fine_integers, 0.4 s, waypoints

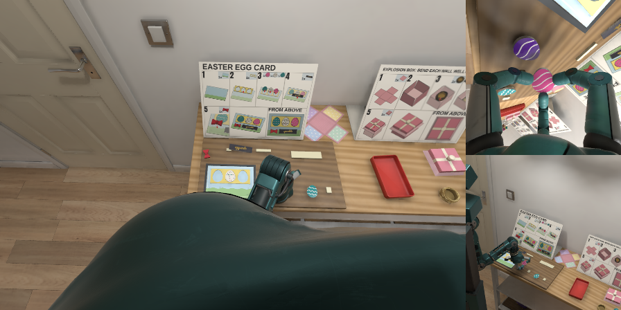R 318 -277 70, 42 -43 -80, 78 -27 56, 34, tips 0 -26 137, 22 13 137, -21 12 136. Base. Camera 91 -21 811, 44 -15 -88, -32 -95 0
31783,-27714,6985,20966,13621,1684,3432,0,-2646,13663,2178,1257,13683,-2146,1239,13644,0,0,0

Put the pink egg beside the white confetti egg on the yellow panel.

33399,-24956,7011,23324,8406,3725,1913,0,-2392,13525,1773,955,13429,-1739,1035,13407,-16,0,-3
